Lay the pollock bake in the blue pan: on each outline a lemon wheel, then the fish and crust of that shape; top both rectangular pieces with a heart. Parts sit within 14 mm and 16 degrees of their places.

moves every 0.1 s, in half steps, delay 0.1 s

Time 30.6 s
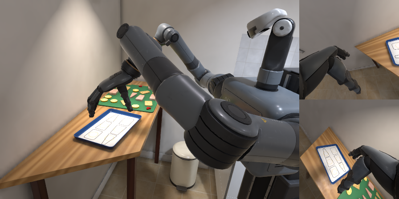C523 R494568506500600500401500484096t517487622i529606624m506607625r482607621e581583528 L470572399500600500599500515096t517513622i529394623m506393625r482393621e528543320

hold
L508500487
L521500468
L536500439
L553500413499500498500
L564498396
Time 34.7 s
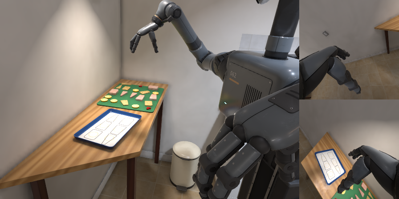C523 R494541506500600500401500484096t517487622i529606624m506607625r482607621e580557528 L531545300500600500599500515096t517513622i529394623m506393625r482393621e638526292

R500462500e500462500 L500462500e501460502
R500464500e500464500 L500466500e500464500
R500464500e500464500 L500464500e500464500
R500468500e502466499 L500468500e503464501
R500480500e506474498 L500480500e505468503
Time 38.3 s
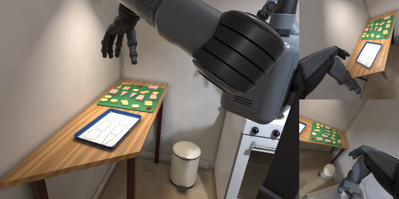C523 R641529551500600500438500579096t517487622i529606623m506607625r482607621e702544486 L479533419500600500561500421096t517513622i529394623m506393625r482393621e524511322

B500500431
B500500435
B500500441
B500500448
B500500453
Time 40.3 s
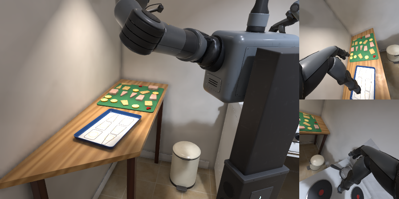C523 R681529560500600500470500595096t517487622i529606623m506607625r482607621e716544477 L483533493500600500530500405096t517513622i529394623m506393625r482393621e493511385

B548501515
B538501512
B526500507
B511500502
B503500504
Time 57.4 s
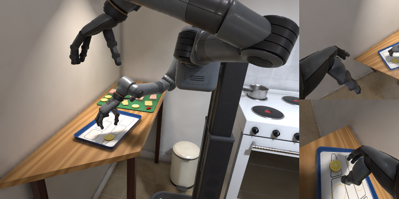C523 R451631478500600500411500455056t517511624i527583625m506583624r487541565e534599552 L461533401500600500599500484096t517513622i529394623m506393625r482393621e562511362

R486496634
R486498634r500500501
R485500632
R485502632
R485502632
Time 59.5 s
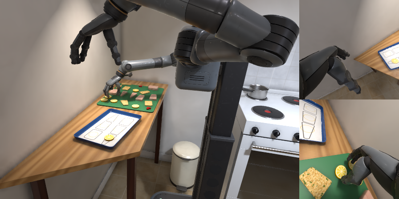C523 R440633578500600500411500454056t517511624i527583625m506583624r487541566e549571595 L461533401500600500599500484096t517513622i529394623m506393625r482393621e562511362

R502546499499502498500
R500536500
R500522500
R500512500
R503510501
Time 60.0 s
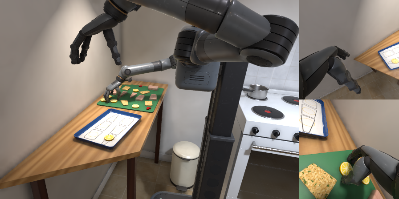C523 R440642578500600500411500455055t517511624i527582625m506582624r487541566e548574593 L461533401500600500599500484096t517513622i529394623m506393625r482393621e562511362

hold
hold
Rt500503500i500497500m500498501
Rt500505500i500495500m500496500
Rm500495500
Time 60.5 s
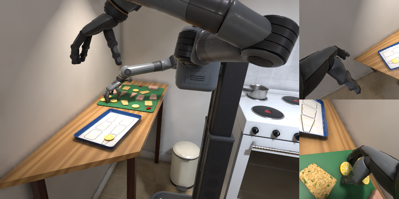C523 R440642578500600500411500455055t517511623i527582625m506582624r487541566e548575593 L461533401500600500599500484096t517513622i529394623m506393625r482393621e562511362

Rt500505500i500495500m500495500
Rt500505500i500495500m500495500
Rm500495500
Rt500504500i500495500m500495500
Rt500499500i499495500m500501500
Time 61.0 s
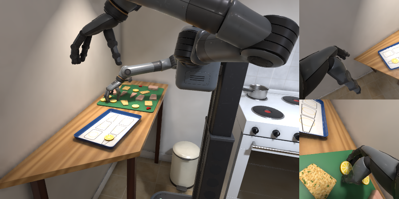C523 R440642577500600500411500455046t517514624i526578625m506575624r487541566e548575593 L461533401500600500599500484096t517513622i529394623m506393625r482393621e562511362

Rt500500499i499495500m500501500
Rt500501500i499494500
Rt500501500
R505512503t500504500i500497499m500498500
Rt500508499i500496499m500497499r500500497
hold
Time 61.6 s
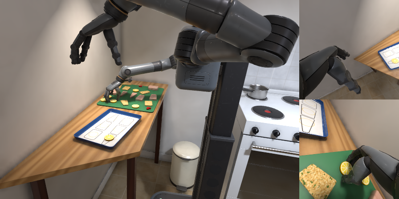C523 R440642577500600500411499455045t517514623i526576625m506575624r487541566e548575593 L461533401500600500599500484096t517513622i529394623m506393625r482393621e562511362

R503510503r500500497
R503504501m500497500r500500497
R503498501t501506500i500495500r500500497
R503488501
R501474502t501506500r500500497
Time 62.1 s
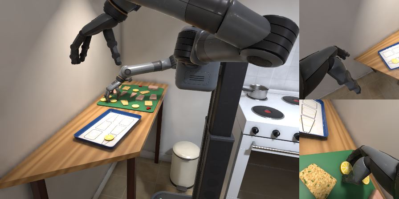C523 R440641578501600500411501455042t517516623i526576625m506574624r487541561e548574593 L461533401500600500599500484096t517513622i529394623m506393625r482393621e562511362

R500456500
R500446500
R500462500t501507499r500501499
hold
hold
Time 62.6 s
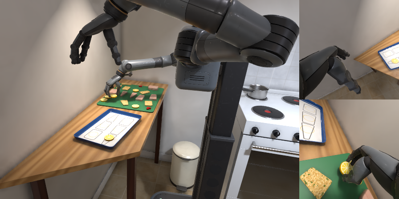C523 R441632578501600500411501455042t517516623i526575625m506573625r487541558e550571596 L461533401500600500599500484096t517513622i529394623m506393625r482393621e562511362

hold
hold
R499496477501498502500
R496492451
R492494420
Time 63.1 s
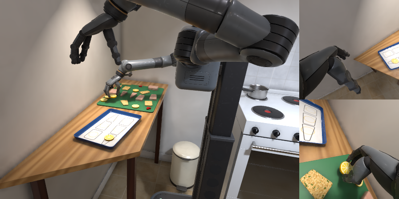C523 R440631575500600500411500454042t517516623i526575625m506573625r487542558e550571595 L461533401500600500599500484096t517513622i529394623m506393625r482393621e562511362

R489496398
R487498380498500501500
R488498375
R489498373
R489500373
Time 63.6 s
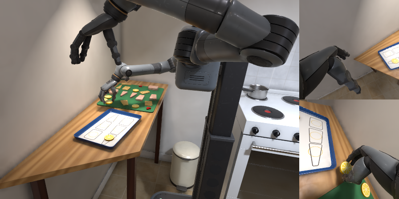C523 R437631546500600500411500454042t517516623i526575625m506573625r487542558e544579588 L461533401500600500599500484096t517513622i529394623m506393625r482393621e562511362

R489500373
R489500373
R489498373
R487498374
R489500373
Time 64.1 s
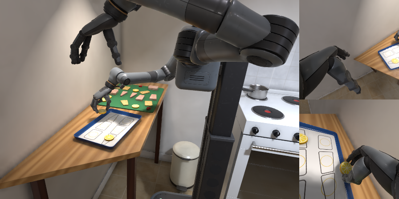C523 R434631512500600500411500455042t517516623i526575625m506573625r487542558e533590572 L461533401500600500599500484096t517513622i529394623m506393625r482393621e562511362

R489504373
R490510383
R489516394
R493530418
R496542444e485500461
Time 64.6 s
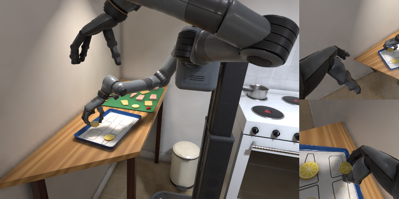C523 R431633483500600500411500455042t517516623i526575625m506573625r487542558e522594552 L461533401500600500599500484096t517513622i529394623m506393625r482393621e562511362

R499546471e492500482
R501540491e494498500
R501526502e493494511
R501514504e491492511
hold
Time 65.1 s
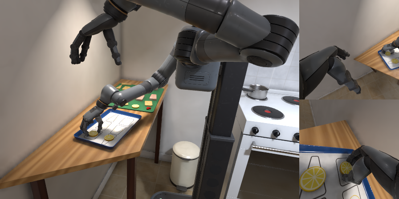C523 R430643475499600500411500455042t517516623i526575625m506573625r487542558e519593547 L461533401500600500599500484096t517513622i529394623m506393625r482393621e562511362

R500502500
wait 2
Rt500505500
R501500502t500502500i500499500m500499500
R501498502t500499500i500501500m500501500
R500496500t500499500i500502500m500502500
R500494500t500498500i500502500m500502500
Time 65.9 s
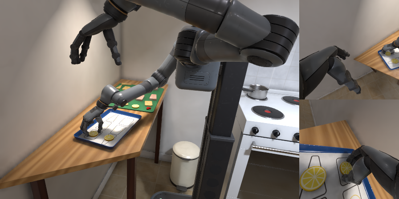C523 R430643475499600500411500455044t517515623i526576625m506574625r487542558e518593548 L461533401500600500599500484096t517513622i529394623m506393625r482393621e562511362

R500490500t500498500i500502500m500503500
R499472503t500495500i501506500m500507500r500500501
R503452508t500497500m500507500r500499505
R521444537i500504500r500499506
R541450571r500499506
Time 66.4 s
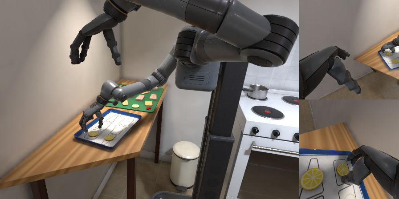C523 R431636476499600500411499455055t517511623i527583625m506582625r487541561e518592550 L461533401500600500599500484096t517513622i529394623m506393625r482393621e562511362

R557466599499500498500
R566484613r500500502
R569496616
R569500616r500500501
R569500616
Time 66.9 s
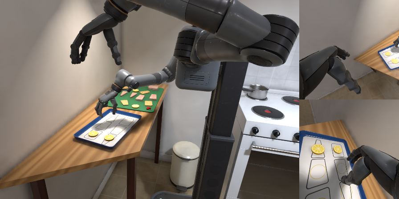C523 R447629503499600499411499455056t516511623i527583625m506583625r487540566e535591571 L461533401500600500599500484096t517513622i529394623m506393625r482393621e562511362

R568502614e592446585
R569502618
R567500617
R566500615
R564502609
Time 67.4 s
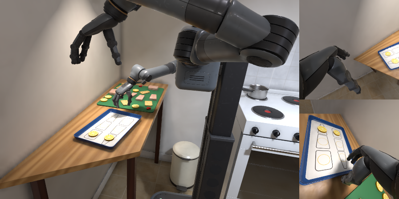C523 R465629534500600499411499454056t516511623i527583625m506583625r487540566e560575592 L461533401500600500599500484096t517513622i529394623m506393625r482393621e562511361

R558504597
R550506585
R537510566
R527512550
R515508527
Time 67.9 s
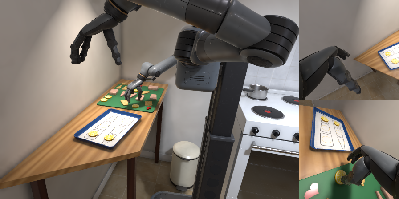C523 R479631557500600499411500454056t516511623i527583625m506583625r487540566e576551602 L461533401500600500599500484096t517513622i529394623m506393625r482393621e562511361

R505504509
hold
hold
R501524502
R503546503502502499500
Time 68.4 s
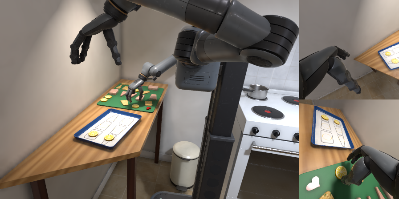C523 R480632559500600500411500454056t516511623i527583625m506583625r487540566e577548602 L461533401500600500599500484096t517513622i529394623m506393625r482393621e562511362

R503546501
R502536499
R502524499
R500512500
R500504500
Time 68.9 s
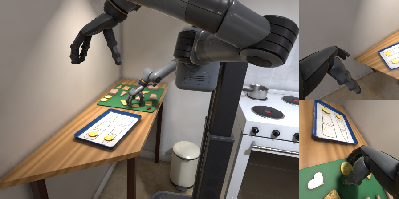C523 R480642559501600500411501455056t516511623i527583625m506583625r487540566e577556600 L461533401500600500599500484096t517513622i529394623m506393625r482393621e562511362

hold
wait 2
Rt500505500i500496500m500495500
hold
Rt500505500i500496500m500495500
Rt500504500i500495500m500495500
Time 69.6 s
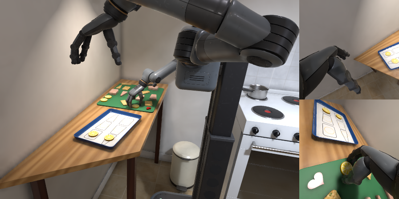C523 R480642559500600500411500455050t517514623i527580625m506579625r487540566e578557599 L461533401500600500599500484096t517513622i529394623m506393625r482393621e562511362

Rt500504500i500495500m500495500
Rt500499500i499494500m500499500
Rt500502500i500499500m500499500
Rt501507499i500498499m500498499r500500498
Rt501508499r500500497
R498500501t501508499i500497499m500496499
R498492501i500496500r500500497
R500482500r500500497
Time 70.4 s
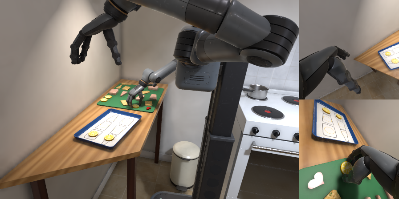C523 R480642559501600500411501455043t517517623i526577625m506576624r487540564e577556599 L461533401500600500599500484096t517513622i529394623m506393625r482393621e562511362

R500466500
R500450500r500500497
R499452498
R499474498
Rr500501499
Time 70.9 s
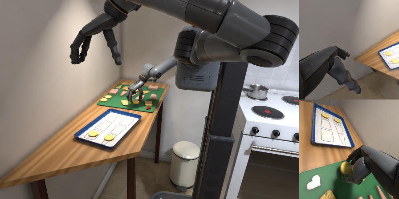C523 R480633559500600500411500455042t517517623i526576625m506575624r487540560e578549602 L461533401500600500599500484096t517513622i529394623m506393625r482393621e562511362

hold
hold
hold
R495496480
R487494456500498500500
R479494427
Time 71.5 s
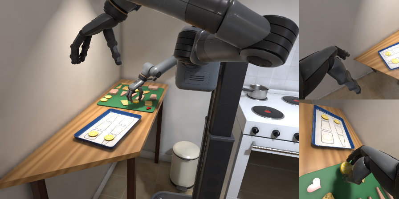C523 R480632558501600500411501455042t517517623i526576625m506575624r487541559e577550602 L461533401500600500599500484096t517513622i529394623m506393625r482393621e562511362

R474496403
R469498388
R466498381
R466498381
R465500379
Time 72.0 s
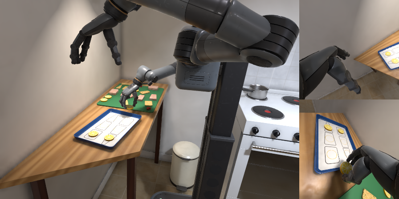C523 R472631529500600501411501454042t517517623i526576625m506575624r487541559e569573593 L461533401500600500599500484096t517513622i529394623m506393625r482393621e562511362

R467502378
R468504380
R470508386
R473516401
R480532422
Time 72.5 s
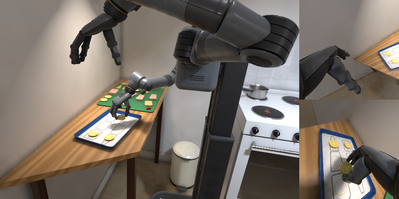C523 R463633498501600501411501455042t517517623i526576625m506575624r487541559e551593573 L461533401500600500599500484096t517513622i529394623m506393625r482393621e562511362

R487542448
R495544472
R500538494
R501528502t499506500r500501499
R501514502
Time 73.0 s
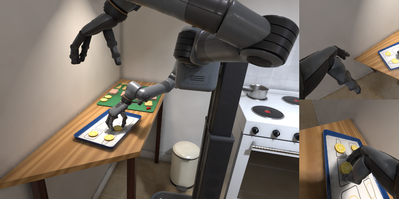C523 R460643488500600501411501455042t517517623i526576625m506575624r487541559e546598563 L461533401500600500599500484096t517513622i529394623m506393625r482393621e562511362

R501506502498500501500
hold
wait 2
R501502502t501503500i500499500m500499500
Rt501500500i500500501m500499500
R501500502t500499500i500501500m500501500
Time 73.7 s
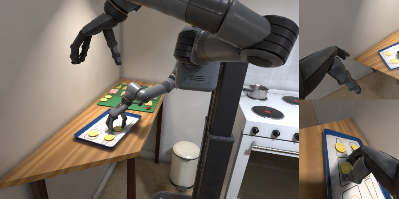C523 R460644488500600500411500455042t516517624i526576625m506575624r487542558e547598563 L461533401500600500599500484096t517513622i529394623m506393625r482393621e562511362

R500498500t500498500i500502500m500502500
R500498500t500498500i500503500m500503500
R500492500t500497500i500503500m500503500
R501470502t500495500i500505500m500505500r500499503
R498450507500502500500t501497500r500499505
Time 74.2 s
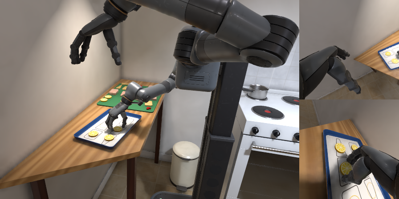C523 R460642488500600500411500455049t516513624i527580625m506579625r487542558e547598563 L461533401500600500599500484096t517513622i529394623m506393625r482393621e562511362

R487438538500514500500m500503500r500498506
R476440573502528499500r500499505
R468458604502538499500m500501500r500499504
R461480621500544500500
R459494628500548500500i500500499e520490523
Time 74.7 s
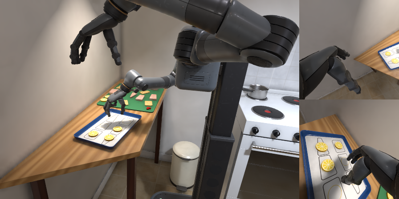C523 R456629502500600500404500471055t517511624i527583625m506582625r487540565e548596567 L461533401500600500599500484096t517513622i529394623m506393625r482393621e562511362

R459500630502548499500
R459500628502548499500
R459500628502550499500
R461502627502550499500
R459502630502548499500
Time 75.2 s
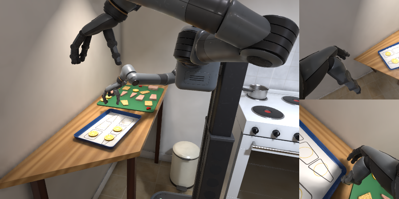C523 R444628540500600500402500521055t517511624i527583624m506583625r487540566e551594571 L461533401500600500599500484096t517513622i529394623m506393625r482393621e562511362

R459502628503548501500e475492508
R459502628503548501500
R461502627502548499500
R462502618502546499500
R464504607503540501500
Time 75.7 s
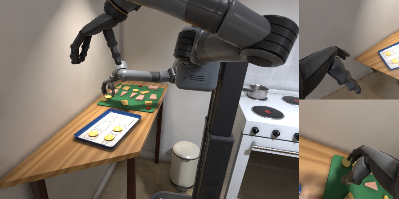C523 R434628574500600499421501561055t517511624i527583624m506583625r487540566e544593572 L461533401500600500599500484096t517513622i529394623m506393625r482393621e562511362

R470508592503534501500
R478516571502526499500
R483520550502520499500
R492514526
hold
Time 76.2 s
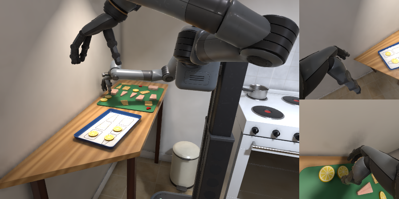C523 R427632594500600500439500580055t517511624i527583624m506583625r487540566e534591571 L461533401500600500599500484096t517513622i529394623m506393625r482393621e562511362

R500500500501500502500
hold
hold
R505510503499500498500
R511522507
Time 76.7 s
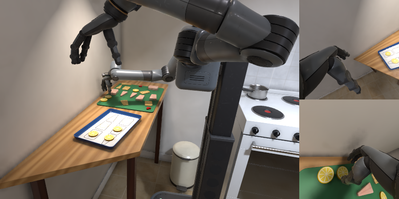C523 R427632595500600500439500580055t517511624i527583624m506583625r487540566e534591571 L461533401500600500599500484096t517513622i529394623m506393625r482393621e562511362

R510528505
R504530501e504500501
R502534499e502500499
R500530500
R500524500
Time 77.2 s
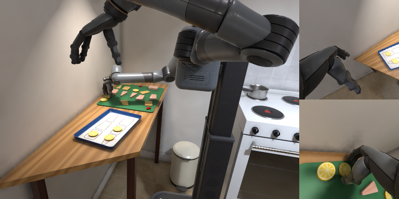C523 R428640596501600500440500580055t517511624i527583624m506583625r487540566e535591571 L461533401500600500599500484096t517513622i529394623m506393625r482393621e562511362

R500514500
hold
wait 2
Rt500502500i500497501m500498501
Rt500505500i499495501m500496501
Rm500495500
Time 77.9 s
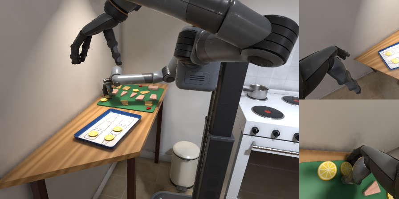C523 R428641596500600500440500580055t517511624i527583624m506582624r487540566e535591570 L461533401500600500599500484096t517513622i529394623m506393625r482393621e562511362

Rt500504500i500495500m500495500
Rt500504500i500495500m500495500
Rm500495500
Rt500499500i500495500m500499500
Ri500495500m500501500
Ri499494500
